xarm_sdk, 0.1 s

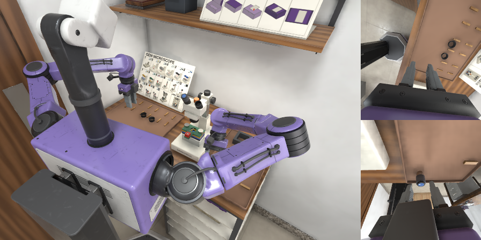R 366 -235 83, -47 -4 -88, 8 -100 0, 44. L 450 230 221, -1 0 -100, 100 0 -1, 30. Base. Camera -203 -354 812, 69 33 -64, 43 -90 0
right.set_servo_cartesian([365.8, -234.5, 83.0, -179.9, 27.8, 4.8])
right.set_gripper_position(402)
left.set_servo_cartesian([449.8, 229.6, 220.8, -179.4, -0.1, 89.9])
left.set_gripper_position(268)
base.move(0.0, 0.0, 0.0)

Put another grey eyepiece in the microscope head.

right.set_servo_cartesian([359.5, -234.1, 73.4, -180.1, 27.8, 4.2])
